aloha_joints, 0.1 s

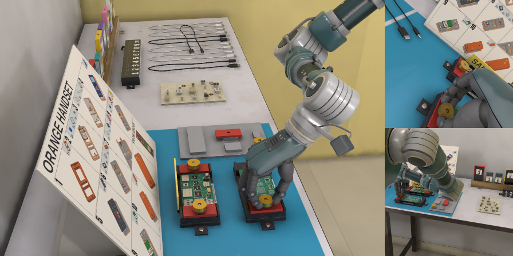R joints 44 12 -77 107 10 -94 77, 447 115 45, -1 1 -100, 100 4 0, 18, tips 15 31 124, 23 63 124, 6 64 125, -10 43 56, -22 42 50. Torso joints 707. Base. Camera 631 740 616, -7 -84 -54, -100 9 -2
[0.764, 0.214, -1.345, 1.859, 0.176, -1.642, 1.336, 0.18, 0.015, 0.031, 0.124, 0.023, 0.063, 0.124, 0.006, 0.064, 0.125, -0.010, 0.043, 0.056, -0.022, 0.042, 0.050, 0.707, 0.000, 0.000, 0.000]

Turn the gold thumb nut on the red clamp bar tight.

[0.712, 0.034, -1.285, 1.699, 0.048, -1.972, 1.682, 0.03, 0.017, 0.043, 0.121, 0.022, 0.060, 0.124, 0.006, 0.059, 0.123, -0.010, 0.043, 0.056, -0.021, 0.041, 0.051, 0.708, 0.000, 0.000, 0.000]
